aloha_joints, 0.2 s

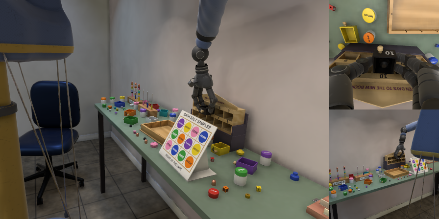R joints 81 85 -106 115 -58 -23 53, 565 -620 176, 22 -10 -97, 46 89 1, 48, tips 0 -36 176, 15 35 178, -15 35 178. Torso joints 920. Base. Camera -453 -1041 442, 81 53 -26, 55 -83 4
[1.406, 1.477, -1.858, 2.007, -1.010, -0.398, 0.923, 0.32, 0.000, -0.036, 0.176, 0.015, 0.035, 0.178, -0.015, 0.035, 0.178, 0.920, 0.000, 0.000, 0.000]

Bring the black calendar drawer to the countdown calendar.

[1.406, 1.478, -1.858, 2.009, -1.008, -0.401, 0.922, 0.22, 0.000, -0.025, 0.174, 0.015, 0.026, 0.176, -0.015, 0.027, 0.176, 0.920, 0.000, 0.000, 0.000]
